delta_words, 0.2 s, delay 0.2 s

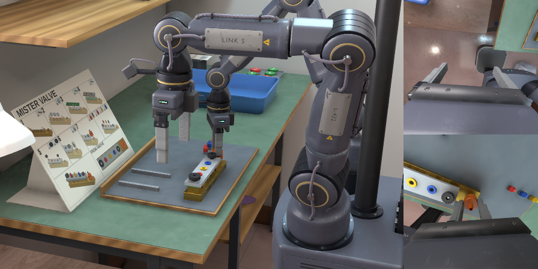R 59 753 1823, 0 100 0, -16 0 99, 33. L -45 496 1215, 0 100 0, 31 0 95, 110. Base. Camera 1630, 1 36 93, 100 -2 0

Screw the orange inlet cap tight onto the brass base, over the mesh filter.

R down 1 away 1 cw 58 close 5 L right 0 B500500500
